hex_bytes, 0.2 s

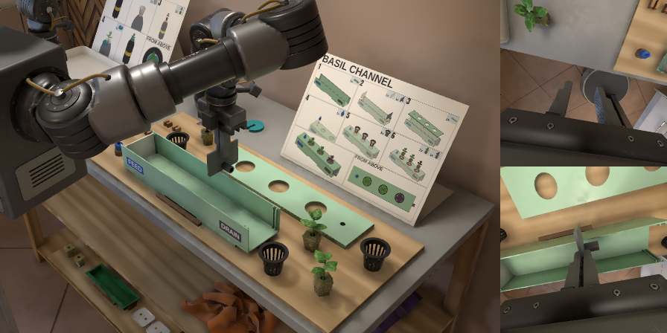R -60 720 1089, 0 100 1, 70 0 -71, 3. L -515 689 1362, 0 100 -1, 71 0 -71, 38. Base. Camera 1682, 0 57 82, 100 0 0

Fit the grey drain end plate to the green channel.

76BA3E811800800800FFF800800800800800800A80800800800
